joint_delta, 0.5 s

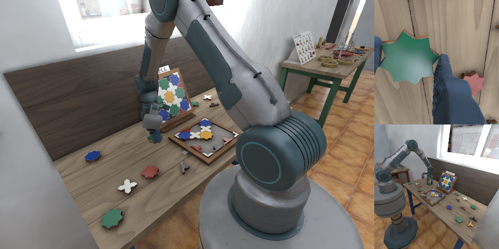R joints -14 45 100 5 46 -78, 530 138 77, -20 1 -98, -98 3 20, 65. Torso joints 245. Base. Camera -172 272 611, 78 -31 -55, -40 -92 -4

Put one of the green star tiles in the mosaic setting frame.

R619500498462504411490 B500500500
